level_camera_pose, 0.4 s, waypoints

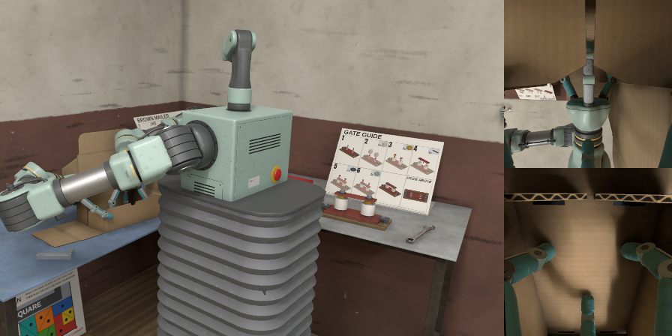R -392 573 1511, 0 100 -1, 38 -1 -93, 86, tips 0 -51 146, 45 26 146, -44 25 146. L -458 494 1425, 56 42 72, -81 46 36, 142, tips 0 95 138, 81 -47 138, -66 -38 147. Base. Camera 590, 1 25 97, 100 -6 0
R402643628500600499538499407086t500500500i500500500m500500500 L385623606556542572419546536142t500500500i500500500m500500500 B500500500

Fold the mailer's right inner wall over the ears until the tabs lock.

R402648628500600500538500407090t500497500i492502502m492505501 L386624607557541571420546537128t499484507i484511508m513507504
